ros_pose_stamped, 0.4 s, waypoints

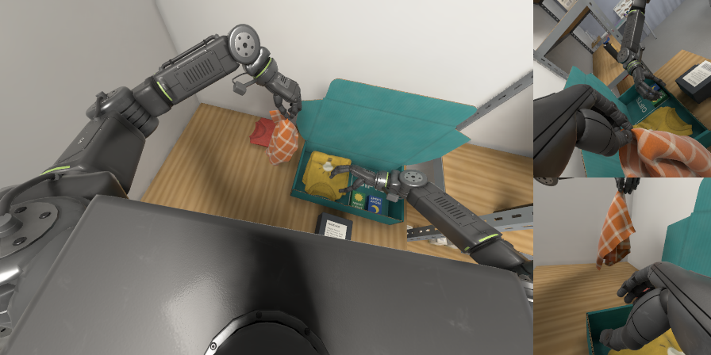R 388 -192 997, -29 64 -71, 70 65 30, 45, tips 13 11 105, 17 68 105, 3 68 105, -10 69 102, -22 69 93. L 488 17 1180, -2 -14 -99, 9 99 -14, 0, tips 12 -38 102, 17 -47 105, 3 -46 104, -11 -41 102, -23 -43 92. Base. Camera 113 10 1575, 40 7 -91, 18 -98 0
right_pose: {position: {x: 0.3877, y: -0.1917, z: 0.9968}, orientation: {x: -0.319, y: -0.869, z: -0.269, w: 0.264}}
right_gripper: {position: 0.0449}
right_thumb: {thumb_x: 0.0125, thumb_y: 0.0106, thumb_z: 0.1045}
right_index: {index_x: 0.0175, index_y: 0.0681, index_z: 0.1053}
right_middle: {middle_x: 0.0034, middle_y: 0.0682, middle_z: 0.1054}
right_ring: {ring_x: -0.0103, ring_y: 0.0686, ring_z: 0.1019}
right_little: {little_x: -0.0222, little_y: 0.0688, little_z: 0.0933}
left_pose: {position: {x: 0.4878, y: 0.0172, z: 1.1800}, orientation: {x: -0.047, y: -0.996, z: 0.069, w: 0.005}}
left_gripper: {position: 0.0000}
left_thumb: {thumb_x: 0.0122, thumb_y: -0.0380, thumb_z: 0.1022}
left_index: {index_x: 0.0172, index_y: -0.0470, index_z: 0.1053}
left_middle: {middle_x: 0.0033, middle_y: -0.0456, middle_z: 0.1044}
left_ring: {ring_x: -0.0108, ring_y: -0.0409, ring_z: 0.1024}
left_little: {little_x: -0.0233, little_y: -0.0431, little_z: 0.0921}
base: {forward: 0.0000, left: 0.0000, turn_left: 0.000}

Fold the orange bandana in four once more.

right_pose: {position: {x: 0.3984, y: -0.1539, z: 1.0011}, orientation: {x: -0.369, y: -0.789, z: -0.337, w: 0.357}}
right_gripper: {position: 0.0444}
right_thumb: {thumb_x: 0.0125, thumb_y: 0.0110, thumb_z: 0.1045}
right_index: {index_x: 0.0176, index_y: 0.0684, index_z: 0.1053}
right_middle: {middle_x: 0.0034, middle_y: 0.0679, middle_z: 0.1054}
right_ring: {ring_x: -0.0103, ring_y: 0.0683, ring_z: 0.1019}
right_little: {little_x: -0.0232, little_y: 0.0709, little_z: 0.0923}
left_pose: {position: {x: 0.4881, y: 0.0172, z: 1.1863}, orientation: {x: -0.047, y: -0.996, z: 0.069, w: 0.005}}
left_thumb: {thumb_x: 0.0147, thumb_y: -0.0511, thumb_z: 0.0958}
left_index: {index_x: 0.0166, index_y: -0.0362, index_z: 0.1010}
left_middle: {middle_x: 0.0037, middle_y: -0.0406, middle_z: 0.1023}
left_ring: {ring_x: -0.0108, ring_y: -0.0408, ring_z: 0.1024}
base: {forward: -0.0001, left: 0.0001, turn_left: 0.000}
